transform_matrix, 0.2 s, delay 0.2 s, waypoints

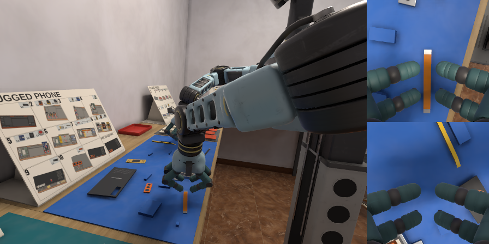R 456 -170 48, 28 -14 -95, -45 -89 0, 13, tips 19 -14 109, 19 15 109, -19 15 109, -19 -15 109. L 322 203 30, 6 -30 -95, -98 -20 0, 15, tips 19 15 109, 19 -15 109, -19 -16 109, -19 16 109. Base. Camera 238 708 326, 20 -96 -21, -97 -21 6
right matrix: 0.849 -0.448 0.281 0.456 -0.426 -0.894 -0.137 -0.170 0.312 -0.003 -0.950 0.048; gripper: 0.013; thumb: 0.019 -0.014 0.109; index: 0.019 0.015 0.109; middle: -0.019 0.015 0.109; ring: -0.019 -0.015 0.109
left matrix: 0.186 -0.981 0.062 0.322 -0.935 -0.196 -0.297 0.203 0.303 -0.002 -0.953 0.030; gripper: 0.015; thumb: 0.019 0.015 0.109; index: 0.019 -0.015 0.109; middle: -0.019 -0.016 0.109; ring: -0.019 0.016 0.109
base: 0.000 0.000 0.000

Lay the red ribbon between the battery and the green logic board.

right matrix: 0.912 0.319 0.260 0.483 0.305 -0.948 0.091 -0.270 0.275 -0.003 -0.961 0.039; gripper: 0.012; index: 0.019 0.014 0.109; middle: -0.019 0.015 0.110
left matrix: 0.191 -0.979 0.063 0.323 -0.934 -0.201 -0.295 0.203 0.302 -0.002 -0.953 0.030; thumb: 0.019 0.016 0.109; index: 0.019 -0.016 0.109; middle: -0.019 -0.016 0.108; ring: -0.019 0.017 0.108
